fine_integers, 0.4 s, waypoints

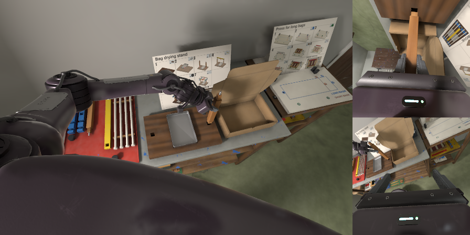R 320 -525 404, 64 42 -64, 33 -91 -26, 110. L 557 -26 194, 34 -61 -71, 87 49 0, 26. Base. Head 17 60. Camera 118 17 805, 47 15 -87, 30 -96 0
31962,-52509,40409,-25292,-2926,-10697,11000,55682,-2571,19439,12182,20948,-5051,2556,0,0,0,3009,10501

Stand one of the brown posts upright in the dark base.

31942,-52504,40419,-25296,-2933,-10712,11000,55673,-2523,18975,12180,20942,-5050,38,1,2,-1,2996,10499
